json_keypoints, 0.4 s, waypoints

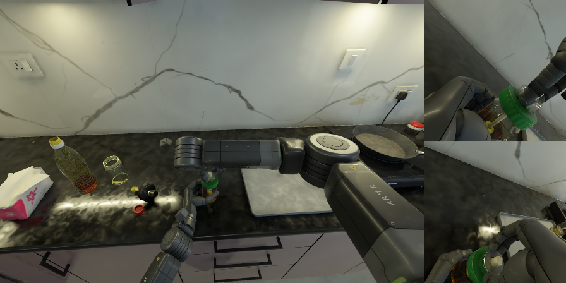R 477 -14 135, 0 0 -100, 82 -58 0, 31, tips 12 24 124, 24 69 125, 6 70 125, -10 42 56, -22 42 51. L 478 -15 63, 57 -81 -12, -82 -57 0, 51, tips 15 -12 124, 21 -77 125, 4 -79 125, -12 -80 121, -27 -88 110. Base. Head -3 40. Camera 77 -4 624, 76 -4 -64, -5 -100 0
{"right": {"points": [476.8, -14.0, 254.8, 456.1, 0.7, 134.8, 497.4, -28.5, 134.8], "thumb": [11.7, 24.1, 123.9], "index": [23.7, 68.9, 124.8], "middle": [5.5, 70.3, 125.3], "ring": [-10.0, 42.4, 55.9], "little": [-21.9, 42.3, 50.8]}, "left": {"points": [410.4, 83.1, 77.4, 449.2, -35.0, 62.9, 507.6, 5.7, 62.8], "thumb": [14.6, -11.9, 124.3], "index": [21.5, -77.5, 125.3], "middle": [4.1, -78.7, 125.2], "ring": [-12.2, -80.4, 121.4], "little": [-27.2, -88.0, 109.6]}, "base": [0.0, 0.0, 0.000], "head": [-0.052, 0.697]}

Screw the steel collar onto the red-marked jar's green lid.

{"right": {"points": [476.7, -14.4, 255.7, 461.7, -3.8, 135.7, 491.0, -25.5, 135.7], "thumb": [18.5, 51.0, 116.0], "index": [21.9, 56.6, 121.4], "middle": [5.3, 56.8, 120.4], "ring": [-10.1, 42.6, 55.8], "little": [-21.2, 41.6, 51.6]}, "left": {"points": [410.3, 82.9, 77.7, 455.9, -30.6, 62.4, 502.0, 2.0, 62.5], "thumb": [17.2, -39.5, 119.3], "index": [20.5, -62.2, 122.6], "middle": [4.2, -70.3, 123.6], "ring": [-12.6, -77.2, 121.1], "little": [-27.4, -89.2, 109.5]}, "base": [-0.2, 0.4, 0.000], "head": [-0.050, 0.695]}
